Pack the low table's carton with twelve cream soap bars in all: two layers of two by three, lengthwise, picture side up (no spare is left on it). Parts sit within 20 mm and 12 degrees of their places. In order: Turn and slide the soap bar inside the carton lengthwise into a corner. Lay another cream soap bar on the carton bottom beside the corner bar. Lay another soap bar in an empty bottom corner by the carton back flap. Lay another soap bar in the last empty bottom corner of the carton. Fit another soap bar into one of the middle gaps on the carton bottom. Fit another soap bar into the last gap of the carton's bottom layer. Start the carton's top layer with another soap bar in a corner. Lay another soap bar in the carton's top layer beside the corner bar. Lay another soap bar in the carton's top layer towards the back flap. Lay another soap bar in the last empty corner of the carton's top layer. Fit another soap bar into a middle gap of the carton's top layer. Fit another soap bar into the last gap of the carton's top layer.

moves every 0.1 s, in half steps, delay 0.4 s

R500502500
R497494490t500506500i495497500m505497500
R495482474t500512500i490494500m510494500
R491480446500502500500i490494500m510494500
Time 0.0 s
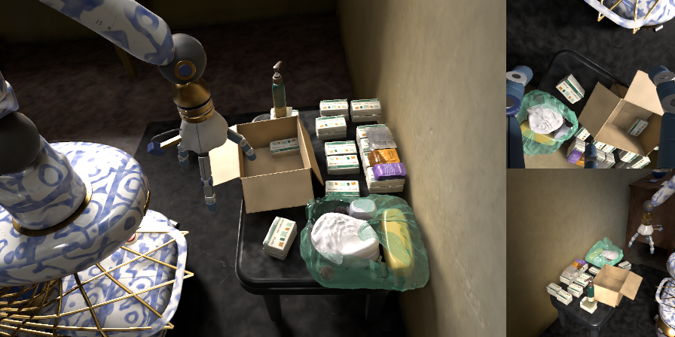C545 R468634376500600500502500600142t500418647i571541647m429541647e412515362

R485484415500506500500t500509499i491495499m509495499
R482490391500508500500t500506500i491495500m509495500
R479496383500510500500t500506500i490495500m510495500
R479500379498512500500t500506500i490494500m510494500
R477502379498514500500t500507500i490494500m510494500
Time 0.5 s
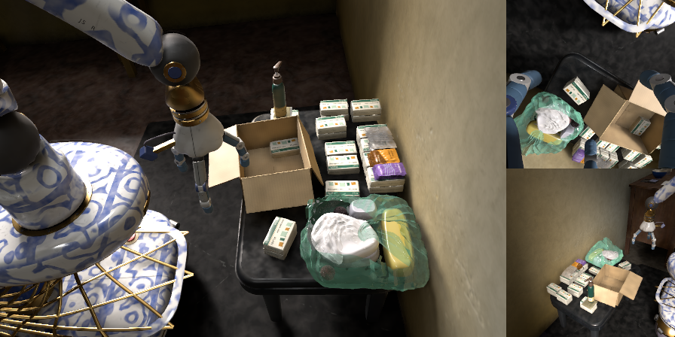C545 R466631365500600500504500600122t500430647i560534647m440534647e406513361

R477502377498514500500t500507500i490494500m510494500
R479502377498514500500t500508500i490494500m510494500
R479502379498514500500t500508500i490494500m510494500
R479504379498514502500t500509500i490494500m510494500
R479504387498512502500t500509500i489494500m511494500
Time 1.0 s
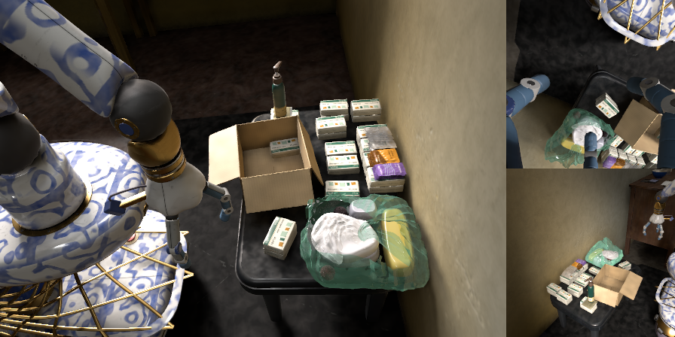C545 R460630333500600501515499599094t500440647i546526647m454526647e404513354

R482502395498510500500t500509500i489494500m511494500
R485502419498508500500t500512500i489494500m511494500
R491502446t500512500i489494500m511494500
R494502470498502500500t500512500i489494500m511494500
Rt500512500i495497500m505497500
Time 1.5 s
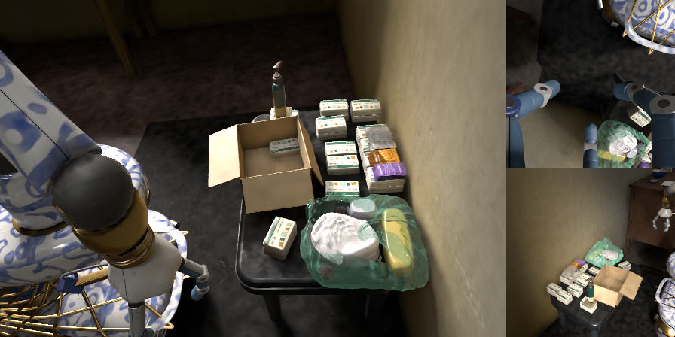C545 R455630303500600501526499597062t500454647i531518647m469518647e406517342

Rt500512500i495497500m505497500
Rt500512500
Rt500504498i492495497m508495497
Rt500513494i481489489m519489489
Rt500502500i498499499m502499499
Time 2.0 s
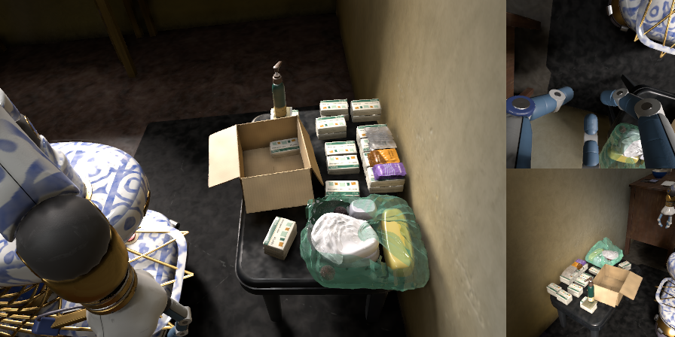C545 R453630295500600500528500596032t500472647i519511647m481511647e407518339

R500504500t500509498i493496496m507496496
Rt500495503i510506505m490506505
Rt500498502
hold
Rt500499501
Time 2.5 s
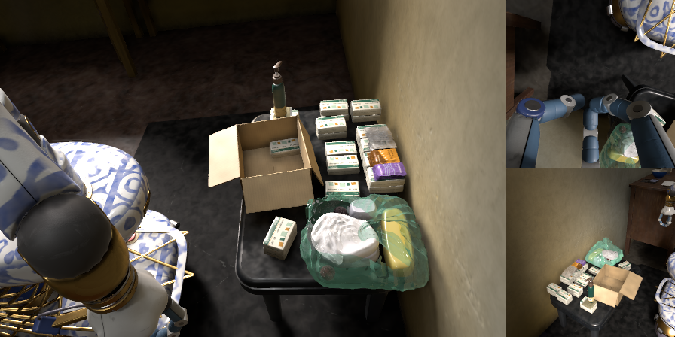C545 R454630295500600500528500596009t500483645i509505643m491505643e407518339

hold
B501504500
B503511500
R502502502 B505520500
B507527500
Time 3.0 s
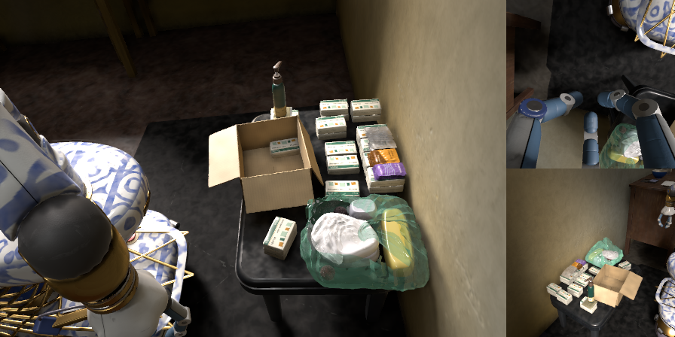C545 R454630295500600500528500596022t500481647i516509646m484509646e407518339

B508534500
B510540500
B511546499
B513552499
B514557500
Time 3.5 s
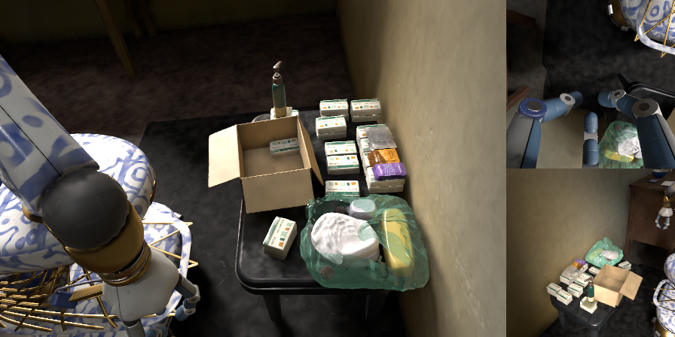C545 R457630306500600500528500596022t500480647i516510646m484510646e410518350

B515561500
B516565500
B517567499
B517570499
B517571500
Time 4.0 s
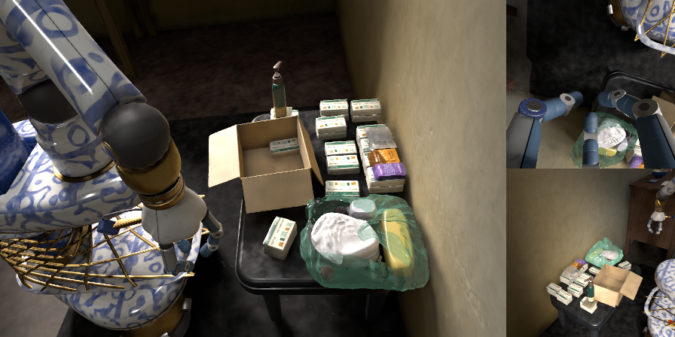C545 R464630334500600500528500596022t500480647i516510646m484510646e417518378

B517571500
B518570500
B517569499
B517567499
B516563500
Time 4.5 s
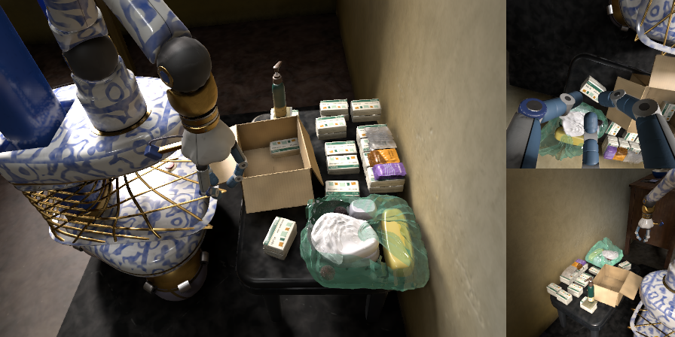C545 R474630371500600500528500596022t500480647i516510646m484510646e427518415

B515559500
B513555500
B512550499
B511544500
B509538500
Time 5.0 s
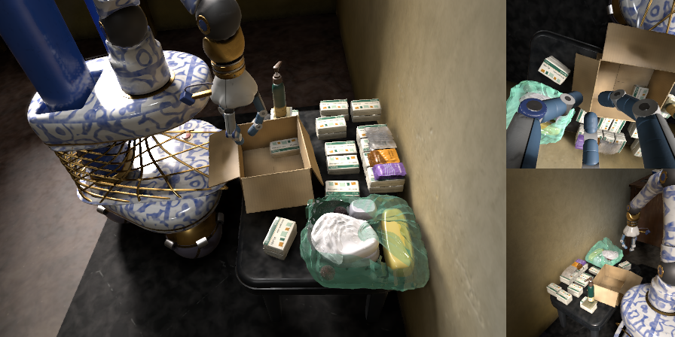C545 R483630406500600500528500596022t500480647i516510646m484510646e437518450

B507530500
B506522500
B504515500
B502508500
hold
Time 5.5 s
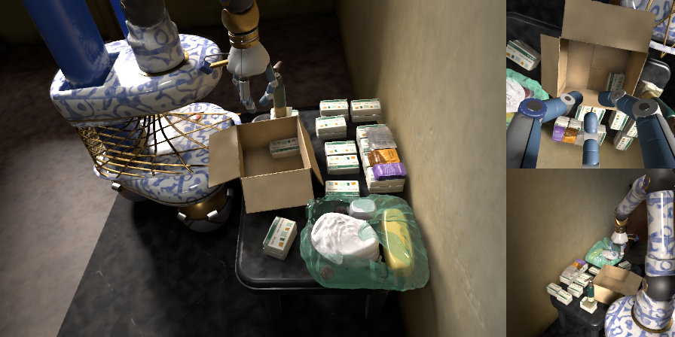C545 R489630428500600500528500596022t500480647i516510646m484510646e442518472

hold
hold
hold
R500510502500514500500
R500520504502530498500
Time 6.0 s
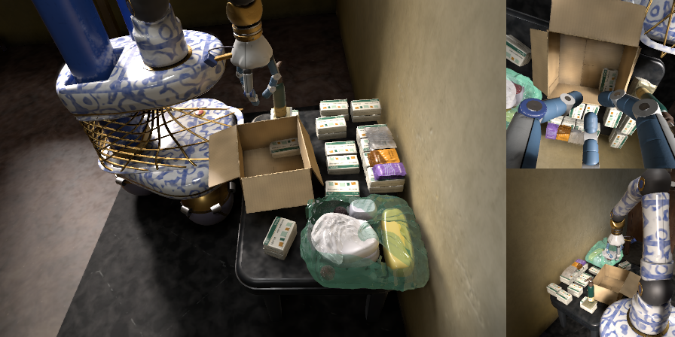C545 R490630432500600500528500596022t500480647i516510646m484510646e444518476

R500532506504548498500
R500540508504562498500
R503546510504570498500
R501546510504574498500
R501548510506574500500
R500548508506574500500
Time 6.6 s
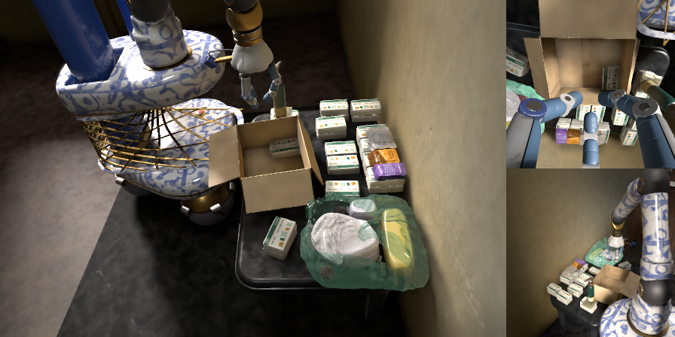C545 R490635433501600502553498585022t500480647i516510646m483510646e446520474

R500548508506576500500
R501548510506576500500
R501548510508576500500
R501546510508576500500
R501548510508576502500
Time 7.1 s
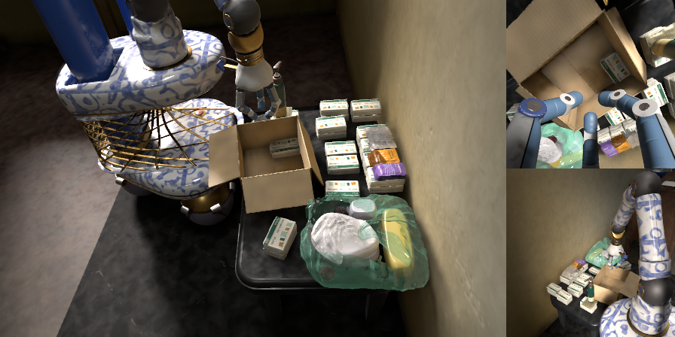C545 R491647435504600505594495533022t500480647i516510646m483510646e453524471

R501548510510574501500
R500550508512574501500
R500548506512574501500
R500550506512572501500
R500550506514572501500
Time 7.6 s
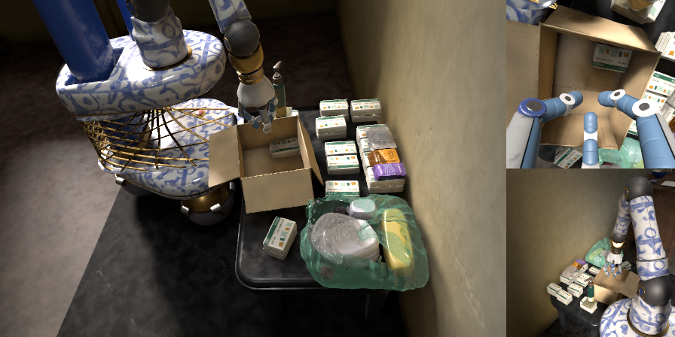C545 R491659438508599508593496463022t500480647i516510646m483510646e460530467

R500548502516566499500
R498542500516558499500
R498532502512542499500
R500522502508526500500
R500512500504512500500
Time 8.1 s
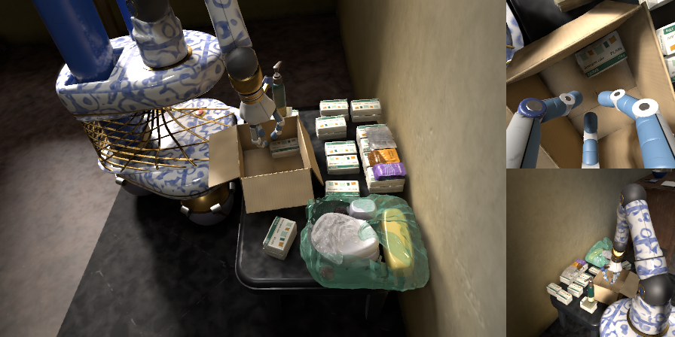C545 R491672440513598513549505413022t500480647i517510646m483510646e465538459

R500504500502504500500
hold
hold
R498520500
R496540502
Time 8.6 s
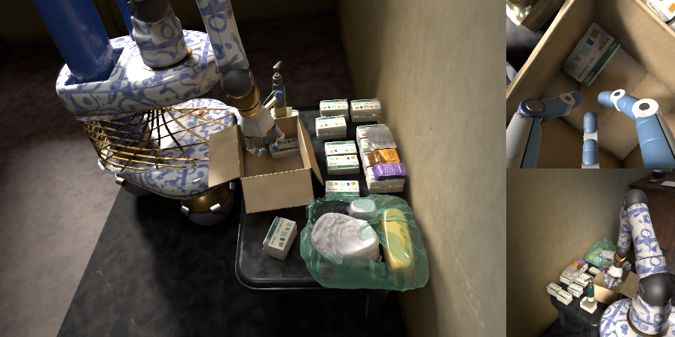C545 R491678440517597517522513403022t500480647i517510646m483510646e465542455

R496552502
R496550502
R498540502
R500528500
R500522500
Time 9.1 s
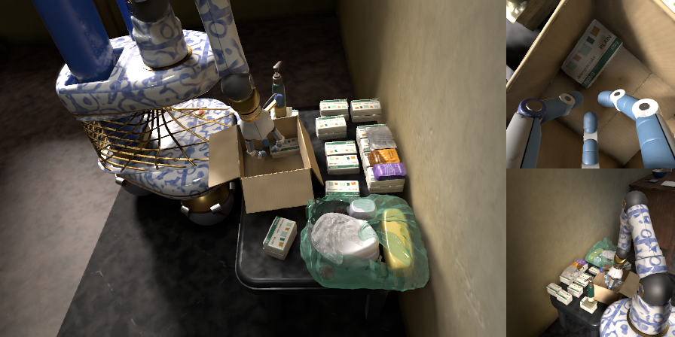C545 R491683441517597517522513403022t500480647i517510646m483510646e465547450

R500520500500504500500
R504512498500522500500
R504510498502542502500m497502502
R500508494502552502500m495503504
R496506492500554502500m494504504
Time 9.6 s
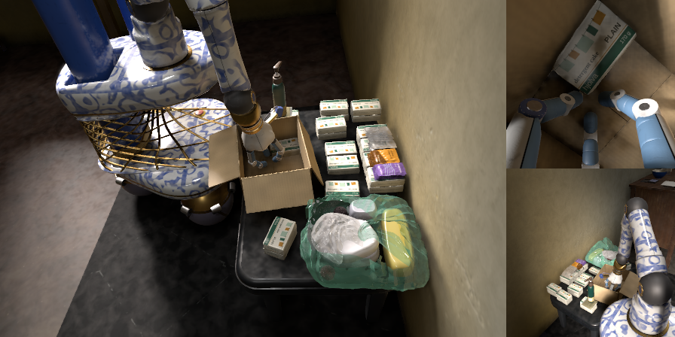C545 R490691441517597517522513403021t500480647i517510646m485509645e465553445

R493504488500554502500m491505505
R495504486502554504500m489506505
R497506486504554506500m488507506
R499506486506554506500m487509506
R501506486506556504500t500495502i500503501m487511507
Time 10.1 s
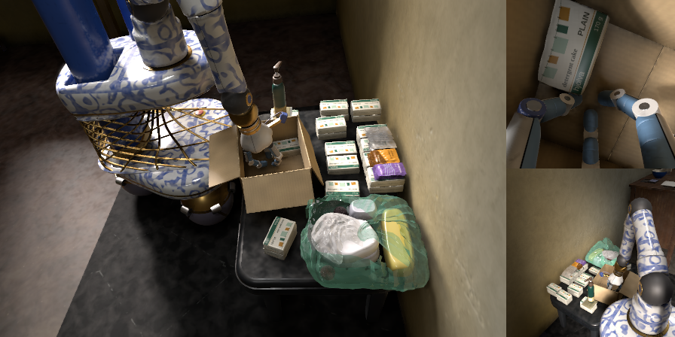C545 R490692439521597510483513402018t500480647i517509646m489506643e459553441

R503506484504556504500t500493503m486512507e512500507
R505506482504556504500t500490503i501504501m486514507e517502511
R509508481504556502500t500489504i501504502m485515507e517504511
R511508479504556502500t500488504i501504502m485516507e525506515
R513510479506552504500t500488504i502503501m486516506e537510522
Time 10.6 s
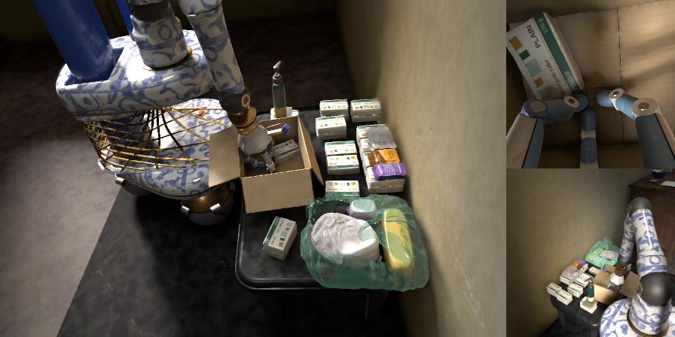C545 R488692435519598505439516422014t500487644i516508646m487504644e464552445

R509512487503532514500t500488504m488516506
R506506494497510524500t500488504m492518505
R508488498495492522500m494518505
R510470499495478514500t500485503i502500500m493516503
R510460503494462508500t500483500i507502499m496505498
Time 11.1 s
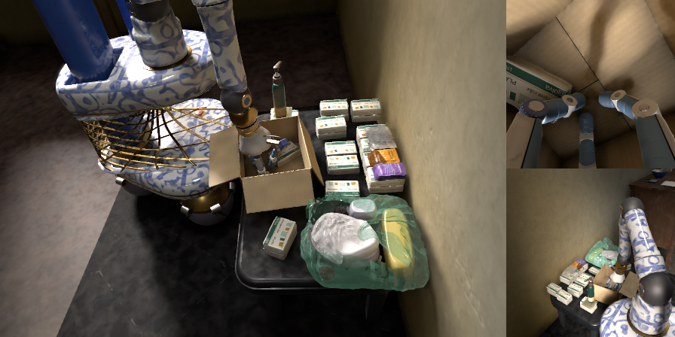C545 R489691431517599503410516459024t500483646i516511647m478505646e474552454

R510462507496448506500t500480499i511505500m497497496
R509476512498440506500t500477497i515507500m494497496
R507488512498436504500t500489498i516509500m490501497
R507496512498436502500t500498499
R507500512500436500500t500504500
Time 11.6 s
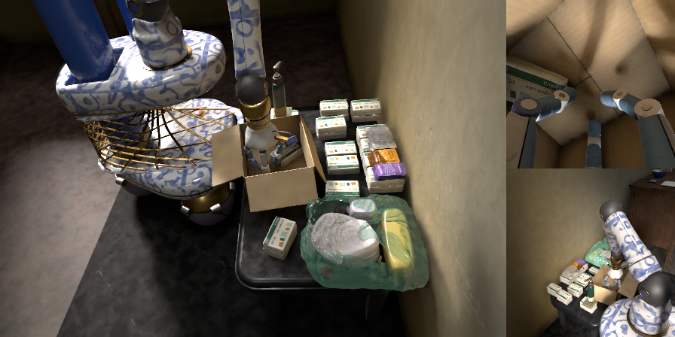C545 R490685431502600500418502442048t500466648i521513647m471523650e484550469

R507502512500434500500m496502500
R507502512500436500500t500502500
R507502510500444500500m499500500
R504502508502452500500t500501500
R502502506502464500500m501500500
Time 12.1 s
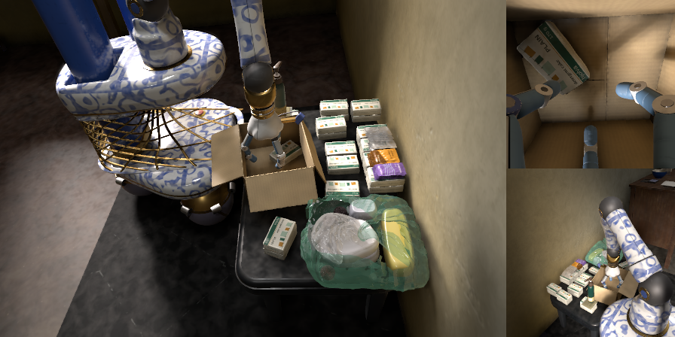C545 R492682434500600500465500407074t500453646i538522647m462522646e481547469

R502502506500476500500
hold
R500504500500498500500
R500504500
hold
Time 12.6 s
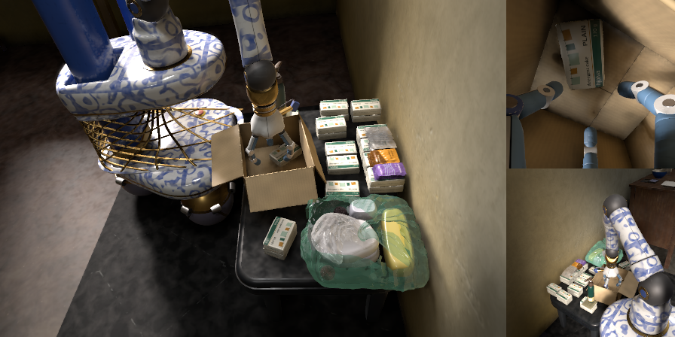C545 R493682437500600500509500400074t500455646i539522647m461523646e479546467

R502504502500500500500
R506520508500498500500
R511536515500496500500
R507540512
R502532504t500503500i498499500m502498500
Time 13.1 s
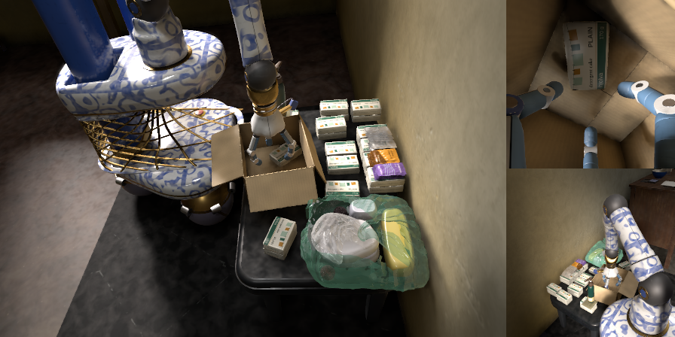C545 R494682437500600500511500401074t500455646i539522647m461523647e479546467

R500522502t500508500i493496500m507496500
R500512500t500506500i496498500m504497500
Ri494496499m506497499
Rt500502500i498499500m501499500
Rt500505500i496497500m504498500
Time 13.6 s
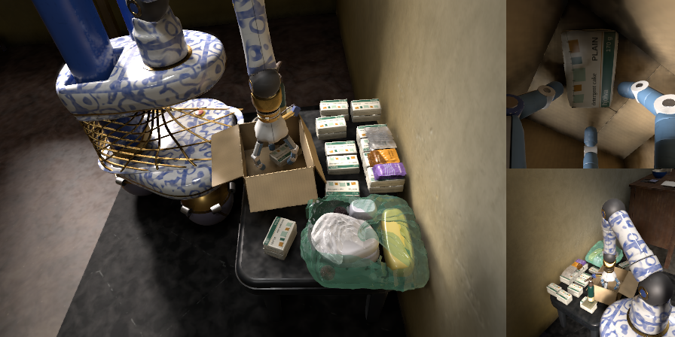C545 R495690439500600500513500401069t500458647i537522647m463522647e482552465

Rt500501500i501500500m503498500
Rt500499500m504498500
Rt500504499i495497499m503498499
R500502500500498500500t500509498i489493497m507496498
R496496498500494500500t500513497i484490496m512493496
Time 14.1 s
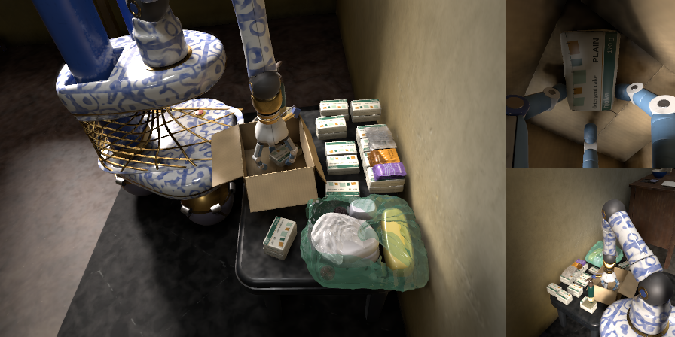C545 R495690439500600500513500401059t500462647i533520647m469518646e482552464

R490492495500486500500
R485492491500468500500t500513497i486488496m508495498
R483494485500450500500i489486496
R485496485500440500500i491485496
R487500487500438500500t500511497i493484496m499500500
R491502488500436500500t500509498i495485497m497502501
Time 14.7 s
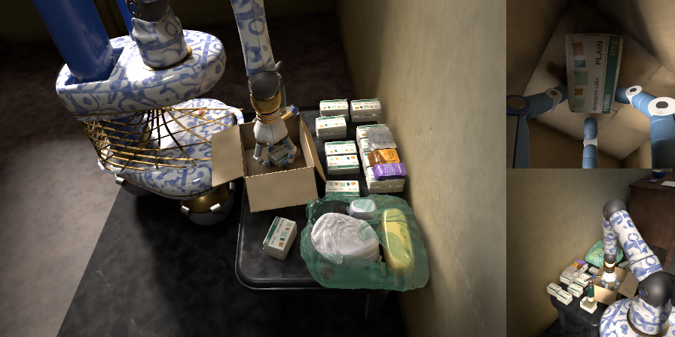C545 R494689438500600500521500402047t500464646i528522646m481511643e480550463

R495502488500436500500t500508498i496486497m496503501
R497504490500442500500t500508498i496487497m496503501
R498506494500452500500m498501501
R500508496500466500500t500512497i490485496m502499500
R502510498500478500500t500509498i490490497m503498499
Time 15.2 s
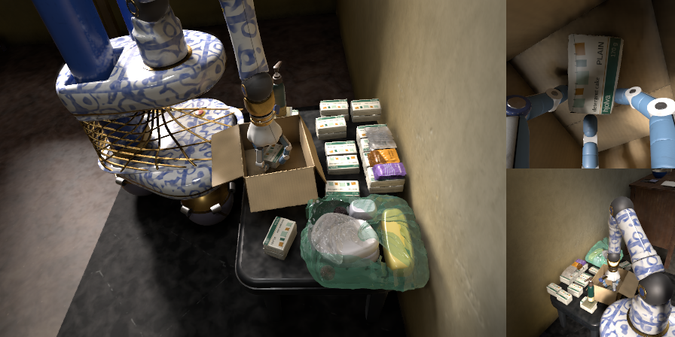C545 R491688435500600500570500429046t500464647i529521647m481510643e475550457

R500508500500490500500t500503499i497496499m501500499
R500506500t500499500i500501500m498501500
Rt500498500i502500500m497502501
R500500500500500500500t500498500i502501500m496502501
R500494500502494504500t500498500i503501500m496502500
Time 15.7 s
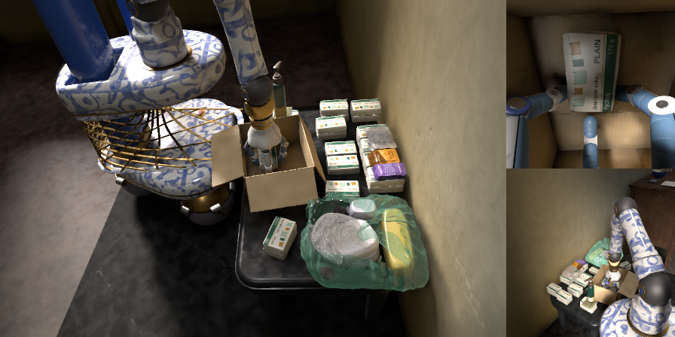C545 R490690433500600500590500457047t500464647i531520647m481511643e474551454

R500486502502488508500t500495500i506502500m492504501
R504476506505478512500t500493500i508503500m486508502
R509470512509466518500t500495500i506502500m487508503
R513480523513458523500i503500500m490506502
R518494537516452527500t500504500i498497500m500500501
